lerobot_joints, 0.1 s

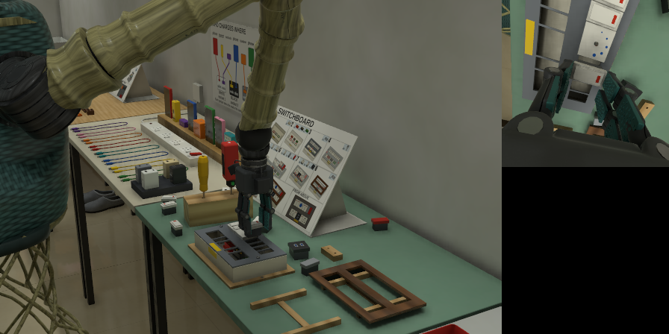R joints 127 32 16 125 -87 -32 -7, 567 -260 106, 0 0 -100, 98 -22 0, 44. Torso joints 831. Base. Camera -431 -1473 789, 60 73 -32, 77 -64 -2
{"j1.pos": 127.4, "j2.pos": 32.1, "j3.pos": 16.3, "j4.pos": 125.5, "j5.pos": -86.8, "j6.pos": -32.4, "j7.pos": -7.4, "grip.pos": 39, "t1.pos": 831.4, "forward.pos": 0.0, "left.pos": 0.0, "turn_left.pos": 0.0}

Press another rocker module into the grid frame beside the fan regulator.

{"j1.pos": 126.9, "j2.pos": 31.7, "j3.pos": 16.4, "j4.pos": 125.2, "j5.pos": -87.0, "j6.pos": -32.1, "j7.pos": -7.0, "grip.pos": 31, "t1.pos": 831.4, "forward.pos": 0.1, "left.pos": 0.0, "turn_left.pos": 0.0}
